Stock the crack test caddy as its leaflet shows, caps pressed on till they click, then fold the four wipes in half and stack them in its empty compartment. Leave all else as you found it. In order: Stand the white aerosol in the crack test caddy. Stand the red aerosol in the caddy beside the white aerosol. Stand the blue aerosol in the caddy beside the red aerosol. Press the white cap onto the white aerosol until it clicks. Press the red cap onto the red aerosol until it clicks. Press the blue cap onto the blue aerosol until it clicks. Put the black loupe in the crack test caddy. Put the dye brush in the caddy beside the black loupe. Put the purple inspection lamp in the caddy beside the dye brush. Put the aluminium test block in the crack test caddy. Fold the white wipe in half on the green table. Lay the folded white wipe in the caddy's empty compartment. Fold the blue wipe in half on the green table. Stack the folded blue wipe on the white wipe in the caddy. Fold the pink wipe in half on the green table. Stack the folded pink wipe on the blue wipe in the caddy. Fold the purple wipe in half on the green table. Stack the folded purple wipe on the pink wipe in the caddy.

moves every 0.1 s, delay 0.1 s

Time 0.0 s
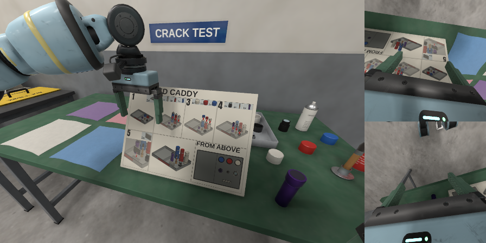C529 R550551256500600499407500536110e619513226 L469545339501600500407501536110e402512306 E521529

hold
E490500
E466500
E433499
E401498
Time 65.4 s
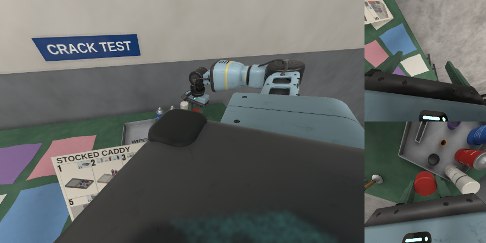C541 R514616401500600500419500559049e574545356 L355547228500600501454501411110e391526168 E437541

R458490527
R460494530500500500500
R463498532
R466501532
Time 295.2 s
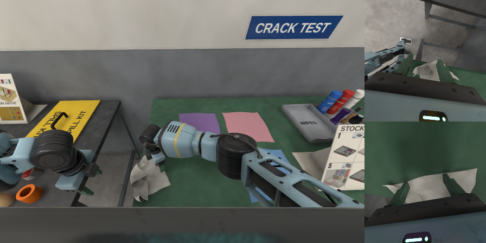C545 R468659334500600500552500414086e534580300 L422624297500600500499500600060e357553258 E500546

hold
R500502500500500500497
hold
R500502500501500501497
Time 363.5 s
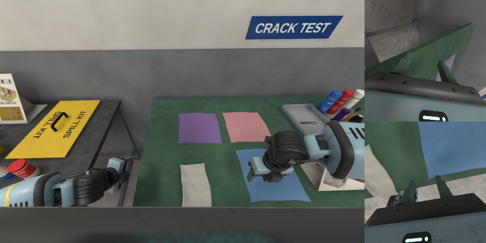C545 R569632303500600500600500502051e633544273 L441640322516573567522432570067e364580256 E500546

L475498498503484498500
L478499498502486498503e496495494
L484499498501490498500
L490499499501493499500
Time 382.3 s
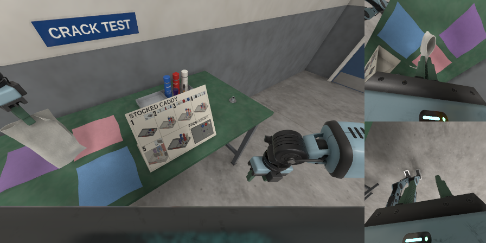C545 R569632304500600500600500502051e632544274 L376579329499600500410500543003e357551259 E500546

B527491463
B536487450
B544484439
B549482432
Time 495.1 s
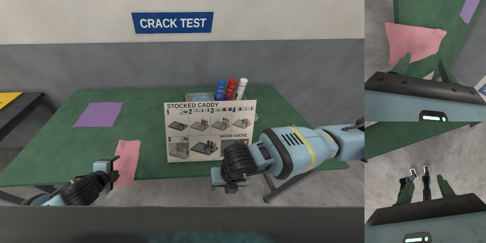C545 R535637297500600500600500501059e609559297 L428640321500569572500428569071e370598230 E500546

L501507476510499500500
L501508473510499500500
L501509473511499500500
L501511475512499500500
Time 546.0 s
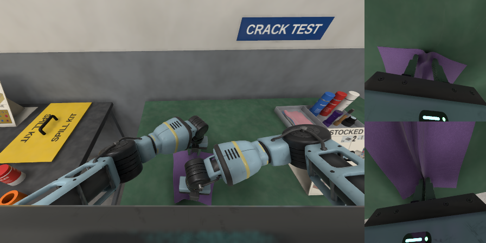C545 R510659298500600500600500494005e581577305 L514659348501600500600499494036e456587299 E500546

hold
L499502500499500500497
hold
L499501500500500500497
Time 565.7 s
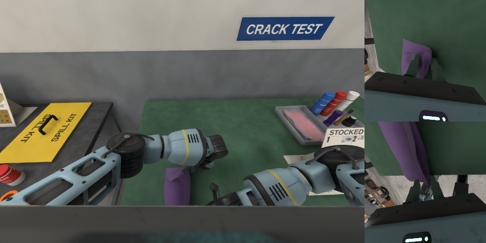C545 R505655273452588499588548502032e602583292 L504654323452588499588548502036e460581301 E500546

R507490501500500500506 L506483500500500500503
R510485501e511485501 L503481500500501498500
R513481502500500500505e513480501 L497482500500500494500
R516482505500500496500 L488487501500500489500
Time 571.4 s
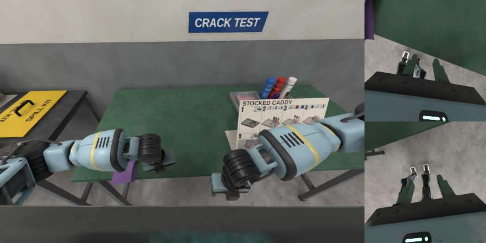C545 R535637292500600500600500501058e606551300 L479642319513598518595482526041e396582294 E500546

L484502492509486491500
L483502492509486491503
L482502492509486492500
L483501493509486492503
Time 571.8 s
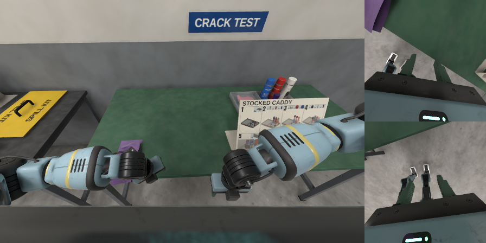C545 R535637292500600500600500501058e606551300 L472643315520592534584466542047e385585283 E500546

L483501493509486492500
L482502492509486491504
L482502492509486491500
L482501492509486492503
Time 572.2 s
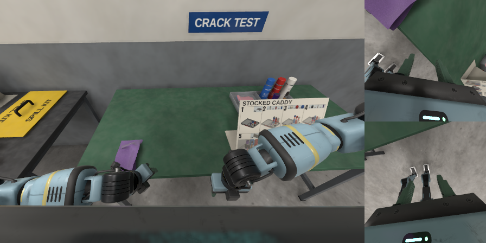C545 R535637292500600500600500501058e606551300 L464643312522584550569450553054e376588271 E500546

L482500492509485492500
L482501492510485492503
L481501492510486492500
L481501492509486491503
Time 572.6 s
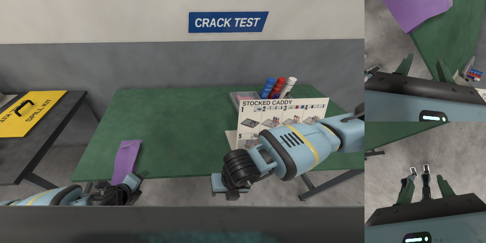C545 R535637292500600500600500501058e606551300 L456644308519573566549435558060e371590259 E500546

L481500492509486491500
L481500492509486492503
L481501492509486492500
L481502492510486492503
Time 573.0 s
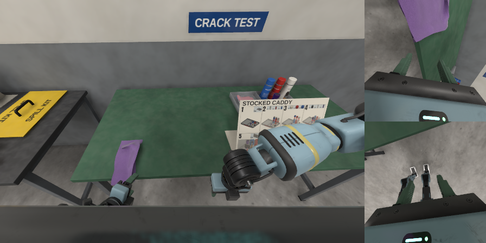C545 R535637292500600500600500501058e606551300 L448644305512562578528423557066e368590248 E500546

L482503492510485491500
L483504493510486492503
L484506495511489494500
L484509495513493495503
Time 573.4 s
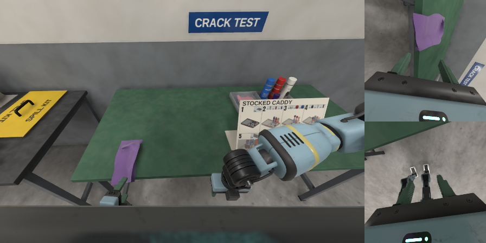C545 R535637292500600500600500501058e606551300 L440645301501549587506413549072e367593241 E500546

L485513496516496497500e504507492
L486516497518499500503e507510495
L488517499519500501500
L490518499518500501500
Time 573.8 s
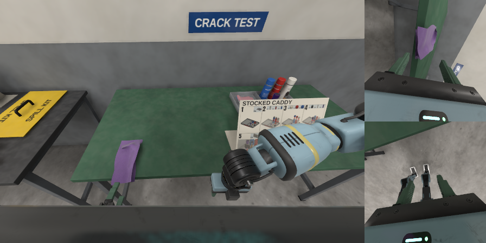C545 R535637292500600500600500501058e606551300 L433651300497527596499404527078e369596237 E500546

L492516498516501500500
L493513498512501500500
L496507499507500500500
L499502500502499500503
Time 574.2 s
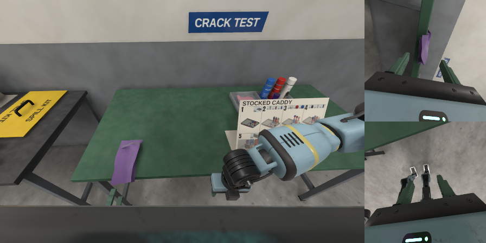C545 R535637292500600500600500501058e606551300 L429658299497504600500400504078e375603235 E500546

hold
hold
hold
hold
L500500506500500500497
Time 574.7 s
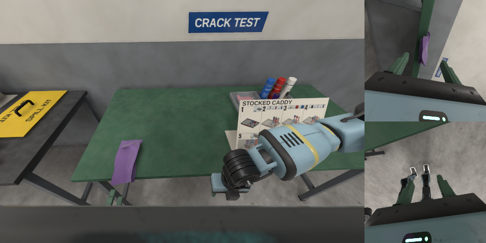C545 R535637292500600500600500501058e606551300 L429658299497502600500400502081e376603235 E500546

L499501512500500500493
L499501517
L499501518500500500497
L498501519
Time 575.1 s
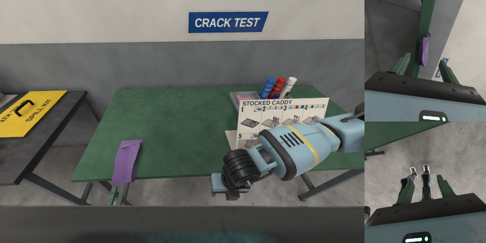C545 R535637292500600500600500501058e606551300 L429658304497502600500400502074e376604237 E500546

L498501519500500501497
L499501516
L499501513
L499501507
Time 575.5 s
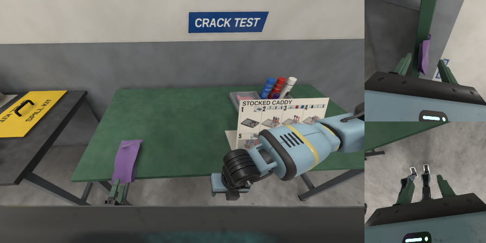C545 R535637292500600500600500501058e606551300 L428659312497502600500400502068e377604240 E500546

L500500502
hold
L500499500500500499482
hold
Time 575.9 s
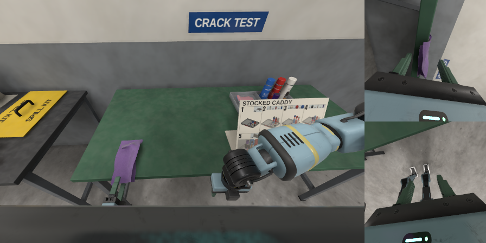C545 R535637292500600500600500501058e606551300 L428659313497502600500400502068e377604240 E500546

L500500500
hold
L500500500500500500486
hold
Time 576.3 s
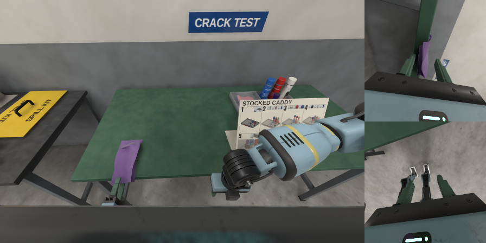C545 R535637292500600500600500501058e606551300 L428659313497502600500400502050e377604240 E500546

hold
hold
L500499500500500501486
L500498500
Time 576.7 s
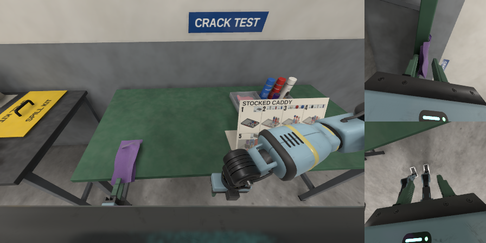C545 R535637292500600500600500501058e606551300 L428659313497502600500400502029e377604240 E500546

L500498500500500500489
L500500501
L500501501500500500494
L500502500500500500489
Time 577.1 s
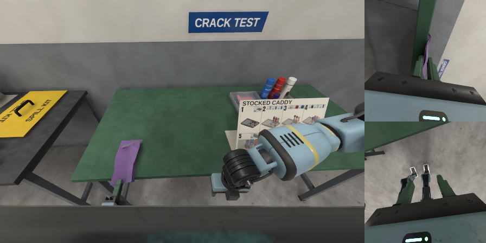C545 R535637292500600500600500501058e606551300 L428658314497502600500400502005e377604240 E500546

L500502500
hold
hold
hold
L500494501496500500500
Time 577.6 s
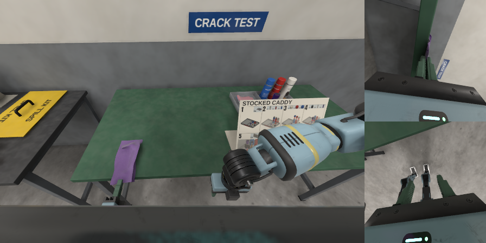C545 R535637292500600500600500501058e606551300 L428659314497502600500400502003e377604240 E500546

L500488502491500500500e486485504
L499482504487500500500
L498480506485500499500
L497478509484500499500
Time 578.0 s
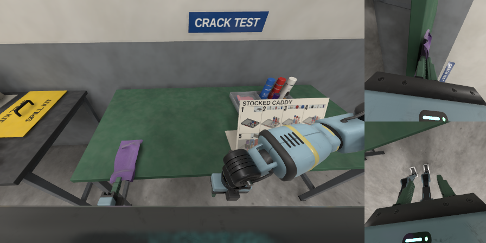C545 R535637292500600500600500502058e606551300 L428653315497517599500401517003e372599241 E500546

L496477511484500500500
L495476513483500500500
L494476515482500499500
L494476515481500499500
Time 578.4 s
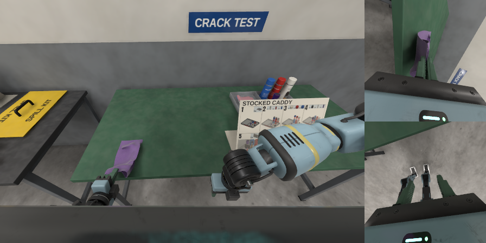C545 R535637292500600500600500501058e606551300 L426643320497540591499409540003e364587244 E500546

L494476514481499500500
L494476514481499500500
L493475513481499499500
L492475512482498497500
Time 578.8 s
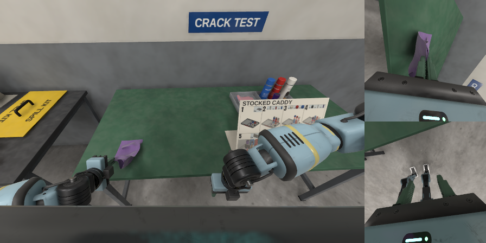C545 R535637292500600500600500501058e606551300 L424633325497561579498421561003e360575249 E500546

L492475511483495496500
L491474510484492495500
L490474510485491495500e501485515
L489474510485490494500
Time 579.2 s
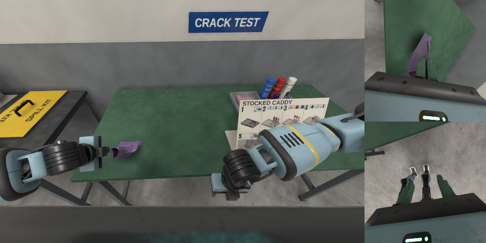C545 R535637292500600500600500501058e606551300 L420620331496580559488441580003e359567254 E500546

L490473509485489494500
L490473509485489494500
L490473509485490494500
L488474506486490494500
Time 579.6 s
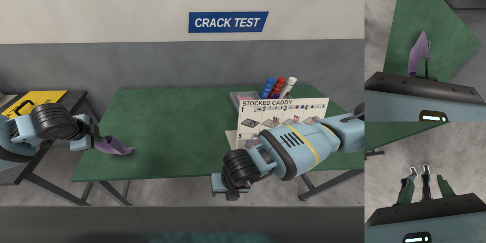C545 R535637292500600500600500501058e606551300 L415608335496592540471461587003e360563261 E500546

L485476503487489494500
L480477500489486495500
L476479498492484497500
L472481496494483498500
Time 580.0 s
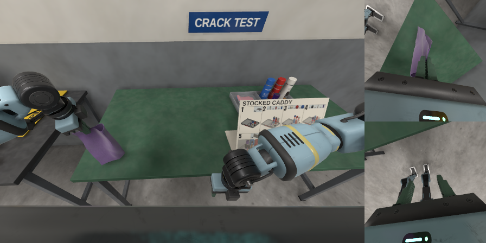C545 R535637292500600500600500502058e606551300 L408598336499598522452480586003e361559265 E500546

L470482493494482498500
L469483492494482498500
L469483492495483498500
L469483491495483498500
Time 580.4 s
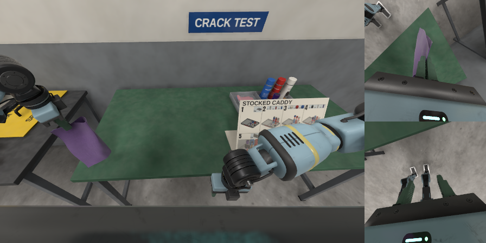C545 R535637292500600500600500501058e606551300 L395590333497599513431489572003e359555262 E500546

L469483491494483498500
L470484492494483498500
L472484493495484498500
L478488494496487498500
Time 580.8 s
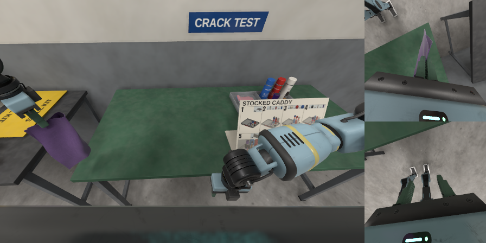C545 R535637292500600500600500501058e606551300 L382583330499600504415497553003e357552259 E500546

L485492496497491499500
L493496498
hold
hold
